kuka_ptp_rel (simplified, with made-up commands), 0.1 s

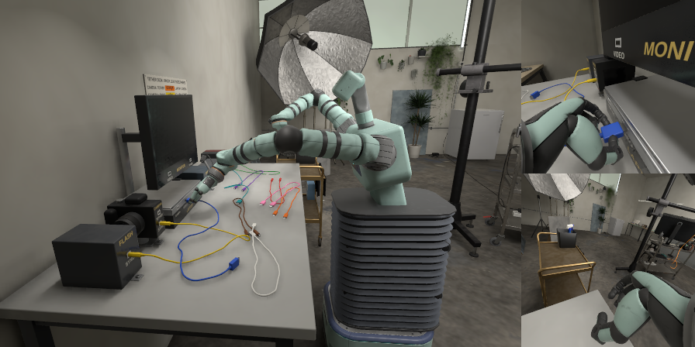R joints 150 81 -137 118 -134 138 -30, 441 -410 143, 28 -41 -87, -82 -57 0, 16, tips 14 20 91, 14 59 92, 6 37 62. L joints 113 45 -110 66 -142 87 -46, 760 272 55, 63 -2 -78, 1 -100 3, 8, tips 15 -24 91, 15 -53 92, 5 -38 53. Torso joints 132. Base. Camera 400 1183 423, 11 -96 -27, -99 -11 -2

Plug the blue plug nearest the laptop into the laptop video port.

R: PTP_REL {A1 -0.08, A2 -0.04, A3 0.03, A4 -0.09, A5 0.02, A6 -0.05, A7 -0.01}
R: GRIP(16.1)
L: PTP_REL {A1 -0.11, A2 -0.48, A3 0.03, A4 -0.87, A5 0.21, A6 0.06, A7 -0.26}
L: GRIP(0.0)
